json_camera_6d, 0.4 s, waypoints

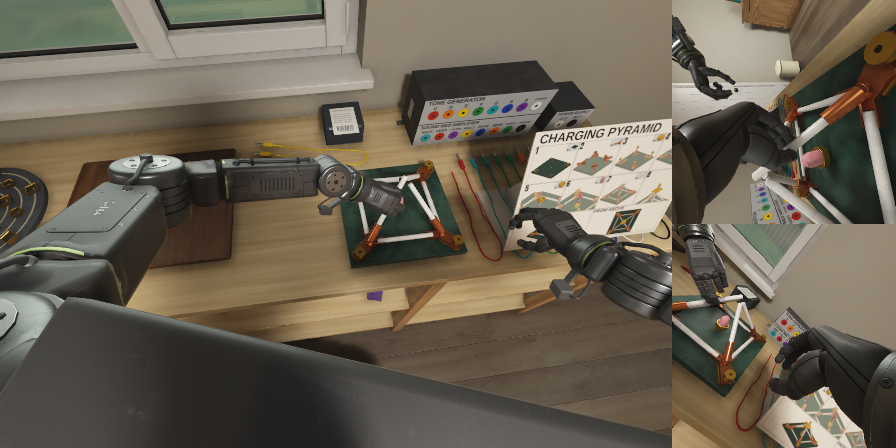R 356 19 566, -8 18 98, -20 -97 16, 20, tips 12 23 104, 20 56 105, 6 55 105, -8 34 56, -18 33 50. L 130 -50 700, 40 -10 91, -80 -52 30, 7, tips 13 -29 105, 20 -49 105, 5 -49 106, -8 -35 49, -18 -35 44. Base. Head 12 60. Camera 694, 0 -50 -87
{"right": {"position": [0.356, 0.019, 0.566], "rotation": [-0.976, 0.186, -0.110, -0.202, -0.965, 0.165], "gripper": 0.020, "thumb": [0.012, 0.023, 0.104], "index": [0.020, 0.056, 0.105], "middle": [0.006, 0.055, 0.105], "ring": [-0.008, 0.034, 0.056], "little": [-0.018, 0.033, 0.050]}, "left": {"position": [0.130, -0.050, 0.700], "rotation": [-0.442, 0.849, 0.287, -0.800, -0.519, 0.301], "gripper": 0.007, "thumb": [0.013, -0.029, 0.105], "index": [0.020, -0.049, 0.105], "middle": [0.005, -0.049, 0.106], "ring": [-0.008, -0.035, 0.049], "little": [-0.018, -0.035, 0.044]}, "base": [0.000, 0.000, 0.000], "head": [0.211, 1.047]}

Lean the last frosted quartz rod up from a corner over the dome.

{"right": {"position": [0.355, 0.019, 0.566], "rotation": [-0.977, 0.184, -0.112, -0.201, -0.965, 0.166], "gripper": 0.020, "thumb": [0.012, 0.022, 0.105], "index": [0.020, 0.056, 0.106], "middle": [0.006, 0.055, 0.105], "ring": [-0.008, 0.034, 0.055], "little": [-0.018, 0.033, 0.050]}, "left": {"position": [0.121, -0.031, 0.706], "rotation": [-0.443, 0.849, 0.287, -0.800, -0.519, 0.300], "gripper": 0.000, "thumb": [0.013, -0.039, 0.102], "index": [0.019, -0.045, 0.104], "middle": [0.006, -0.044, 0.104], "ring": [-0.008, -0.034, 0.049], "little": [-0.018, -0.034, 0.044]}, "base": [0.000, 0.000, 0.000], "head": [0.212, 1.047]}
